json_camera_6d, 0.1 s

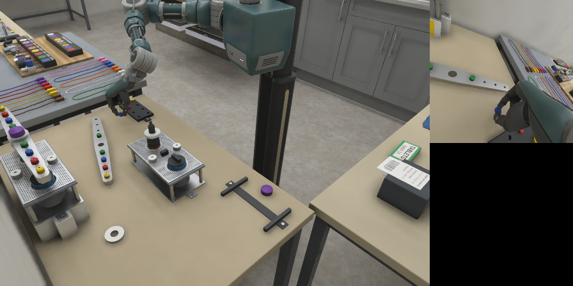R -342 -111 1153, -1 81 59, -100 -4 3, 3, tips 15 34 125, 16 60 126, 7 45 63, -10 43 57, -22 42 51. Base. Camera 1458, -1 -80 -60
{"arm": {"position": [-0.342, -0.111, 1.153], "rotation": [-0.053, 0.589, -0.807, -0.998, -0.043, 0.035], "gripper": 0.003, "thumb": [0.015, 0.034, 0.125], "index": [0.016, 0.060, 0.126], "middle": [0.007, 0.045, 0.063], "ring": [-0.010, 0.043, 0.057], "little": [-0.022, 0.042, 0.051]}, "base": [0.000, 0.000, 0.000]}

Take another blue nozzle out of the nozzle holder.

{"arm": {"position": [-0.325, -0.119, 1.165], "rotation": [0.048, 0.467, -0.883, -0.999, 0.028, -0.040], "gripper": 0.000, "thumb": [0.015, 0.043, 0.123], "index": [0.017, 0.050, 0.123], "middle": [0.006, 0.045, 0.063], "ring": [-0.010, 0.043, 0.056], "little": [-0.022, 0.042, 0.052]}, "base": [0.000, 0.000, 0.000]}
